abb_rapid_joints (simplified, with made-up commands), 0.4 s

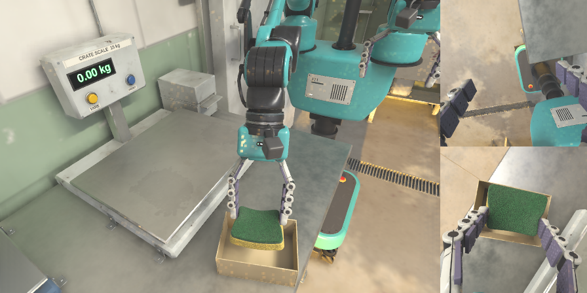R joints -15 67 112 3 66 -7, 832 51 127, 37 15 -92, 37 -93 0, 77. L joints 2 7 124 0 90 -2, 444 193 258, 0 0 -100, 0 -100 0, 116. Torso joints 260. Camera 1110 177 514, -64 -47 -61, -55 84 -6
T_ROB_R: MoveAbsJ [-15.2,67.0,111.9,2.9,66.2,-6.9], v10, fine, tool0;
T_ROB_R: g_MoveTo 76.5;
T_ROB_L: MoveAbsJ [2.0,6.5,124.1,0.0,89.9,-2.0], v10, fine, tool0;
T_ROB_L: g_MoveTo 116.0;
Set_torso [260.4];

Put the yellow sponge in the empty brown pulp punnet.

T_ROB_R: MoveAbsJ [-15.2,69.7,114.5,3.0,66.2,-7.4], v50, fine, tool0;
T_ROB_R: g_MoveTo 76.0;
T_ROB_L: MoveAbsJ [1.9,6.6,124.1,0.0,89.9,-2.0], v10, fine, tool0;
